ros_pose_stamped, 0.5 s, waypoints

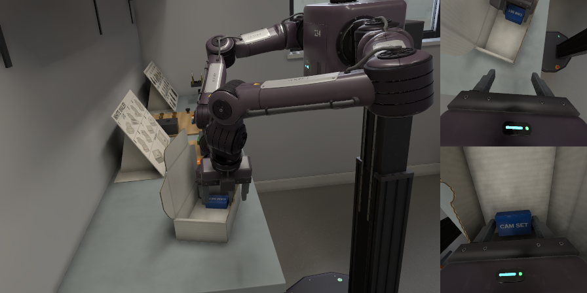R 455 7 879, 0 0 -100, 94 -35 0, 79. L 456 244 1030, 2 -41 -91, -100 6 -5, 80. Base. Camera 542 1005 1476, -10 -92 -38, -99 14 -8
right_pose: {position: {x: 0.4553, y: 0.0066, z: 0.8787}, orientation: {x: 0.821, y: 0.571, z: 0.000, w: 0.001}}
right_gripper: {position: 0.0794}
left_pose: {position: {x: 0.4557, y: 0.2437, z: 1.0301}, orientation: {x: 0.666, y: -0.716, z: 0.160, w: 0.135}}
left_gripper: {position: 0.0798}
base: {forward: 0.0000, left: 0.0000, turn_left: 0.000}

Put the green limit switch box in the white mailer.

right_pose: {position: {x: 0.4548, y: 0.0054, z: 0.9590}, orientation: {x: 0.821, y: 0.571, z: 0.000, w: 0.001}}
left_pose: {position: {x: 0.4559, y: 0.2437, z: 1.0300}, orientation: {x: 0.666, y: -0.716, z: 0.160, w: 0.135}}
base: {forward: 0.0000, left: 0.0002, turn_left: 0.000}
